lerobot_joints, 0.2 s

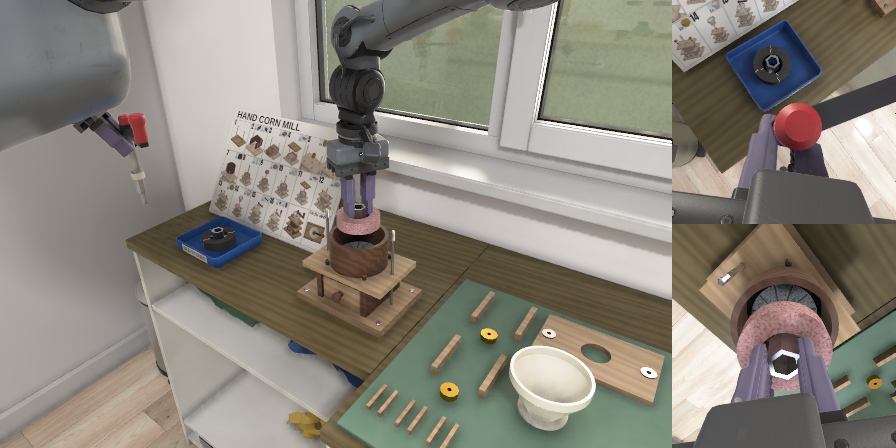R joints 84 49 -107 107 -70 -10 107, 427 -258 982, 0 0 -100, 64 -77 0, 24. L joints 77 71 -98 115 -42 3 64, 453 239 1044, 23 -52 -82, -91 -42 0, 15. Torso joints 638. Base. Camera -299 -462 1366, 83 28 -49, 30 -95 -3
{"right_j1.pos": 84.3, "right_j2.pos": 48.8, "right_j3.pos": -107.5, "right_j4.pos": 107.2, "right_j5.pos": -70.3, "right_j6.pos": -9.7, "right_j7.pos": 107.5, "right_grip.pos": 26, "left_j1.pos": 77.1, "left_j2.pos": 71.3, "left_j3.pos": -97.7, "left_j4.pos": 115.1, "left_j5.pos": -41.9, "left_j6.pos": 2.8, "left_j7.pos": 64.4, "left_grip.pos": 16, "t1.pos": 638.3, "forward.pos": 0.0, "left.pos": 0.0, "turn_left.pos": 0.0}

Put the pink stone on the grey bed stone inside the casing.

{"right_j1.pos": 83.2, "right_j2.pos": 48.5, "right_j3.pos": -107.7, "right_j4.pos": 106.3, "right_j5.pos": -69.2, "right_j6.pos": -10.4, "right_j7.pos": 106.7, "right_grip.pos": 0, "left_j1.pos": 77.1, "left_j2.pos": 71.4, "left_j3.pos": -97.7, "left_j4.pos": 115.1, "left_j5.pos": -41.8, "left_j6.pos": 3.0, "left_j7.pos": 64.3, "left_grip.pos": 0, "t1.pos": 638.7, "forward.pos": 0.1, "left.pos": 0.0, "turn_left.pos": 0.0}
